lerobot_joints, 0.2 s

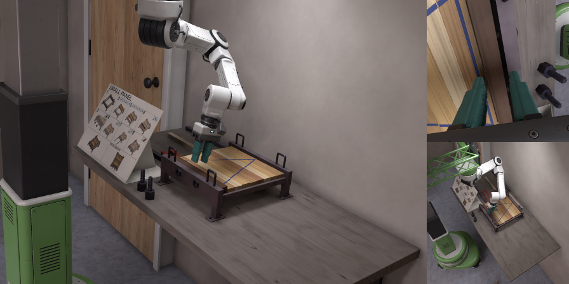R joints -26 80 131 133 -66 -65 157, 443 -121 151, -23 1 -97, -97 1 23, 32. Torso joints 599. Base. Camera -605 -1427 842, 60 72 -35, 78 -62 8
{"j1.pos": -26.1, "j2.pos": 79.6, "j3.pos": 130.5, "j4.pos": 133.3, "j5.pos": -65.6, "j6.pos": -64.9, "j7.pos": 157.5, "grip.pos": 34, "t1.pos": 599.0, "forward.pos": 0.0, "left.pos": 0.0, "turn_left.pos": 0.0}

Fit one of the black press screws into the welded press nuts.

{"j1.pos": -26.1, "j2.pos": 79.5, "j3.pos": 130.5, "j4.pos": 133.4, "j5.pos": -65.6, "j6.pos": -64.9, "j7.pos": 157.4, "grip.pos": 34, "t1.pos": 599.0, "forward.pos": -10.2, "left.pos": 2.3, "turn_left.pos": 0.0}
